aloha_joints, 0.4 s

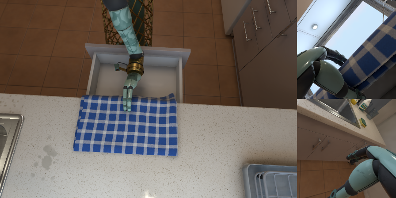R joints 144 6 60 90 108 62 -105, 428 5 1043, 0 0 -100, 100 0 0, 81, tips 13 -10 103, 18 89 104, 3 90 105. L joints 107 41 -26 95 0 88 15, 387 551 886, 60 59 -54, -38 -38 -84, 72, tips 13 2 105, 18 -81 105, 4 -83 105. Torso joints 635. Camera 461 728 1457, -23 -24 -94, -74 67 1
[1.861, 0.719, -0.461, 1.665, 0.002, 1.530, 0.262, 0.89, 0.013, 0.002, 0.105, 0.018, -0.081, 0.105, 0.004, -0.083, 0.105, 2.506, 0.107, 1.041, 1.578, 1.890, 1.090, -1.827, 1.00, 0.013, -0.010, 0.103, 0.018, 0.089, 0.104, 0.003, 0.090, 0.105, 0.635]

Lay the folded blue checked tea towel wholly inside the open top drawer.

[1.885, 0.713, -0.478, 1.703, -0.001, 1.548, 0.263, 0.75, 0.013, -0.003, 0.105, 0.018, -0.074, 0.105, 0.003, -0.076, 0.105, 2.506, 0.107, 1.041, 1.578, 1.890, 1.090, -1.827, 1.00, 0.013, -0.010, 0.103, 0.018, 0.089, 0.104, 0.003, 0.090, 0.105, 0.635]
